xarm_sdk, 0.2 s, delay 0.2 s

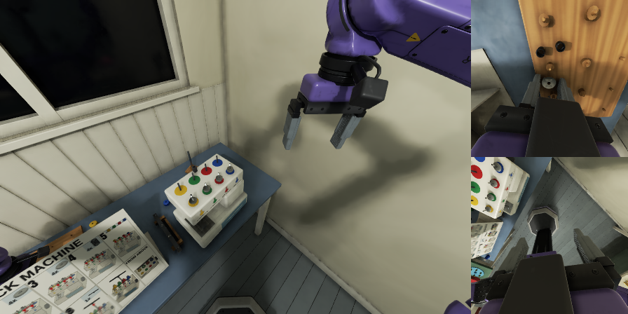R 389 -169 1267, 0 0 -100, 0 -100 0, 94. L 268 706 743, 0 0 -100, 90 43 0, 36. Base. Camera 133 -2 1466, 73 -2 -68, -3 -100 0
right.set_servo_cartesian([388.9, -169.3, 1267.4, -179.9, -0.1, 0.1])
right.set_gripper_position(850)
left.set_servo_cartesian([268.3, 706.3, 743.0, 179.9, 0.1, 115.3])
left.set_gripper_position(329)
base.move(0.0, 0.0, 0.0)

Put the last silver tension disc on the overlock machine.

right.set_servo_cartesian([389.0, -169.3, 1267.3, -179.9, -0.1, 0.0])
left.set_servo_cartesian([268.3, 706.4, 742.7, 179.9, 0.1, 115.3])
left.set_gripper_position(3)
